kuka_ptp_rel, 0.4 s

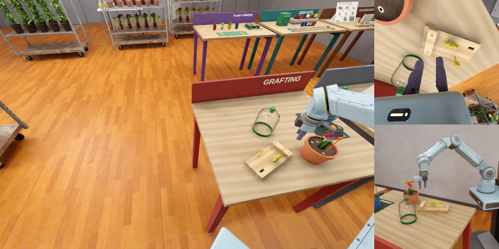R joints 8 43 38 81 -53 78 -88, 629 131 178, 2 -5 -100, -98 -20 -1, 27. Torso joints 542. Base. Camera 3 235 681, 54 44 -72, 63 -77 0

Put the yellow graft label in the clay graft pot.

PTP_REL {A1 -1.60, A2 -1.10, A3 5.70, A4 13.07, A5 -4.89, A6 -10.44, A7 -16.20}
